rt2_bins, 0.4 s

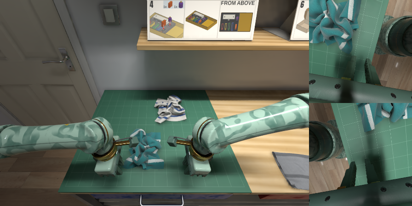R 341 -116 877, 0 13 -99, 100 -1 -1, 22. L 340 126 876, -1 -13 -99, -100 1 1, 22. Base. Head 0 43. Camera 153 0 1368, 73 0 -68, 0 -100 0

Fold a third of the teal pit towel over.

0 128 128 128 128 128 128 203 128 128 128 128 128 128 204 128 165 128 128 128
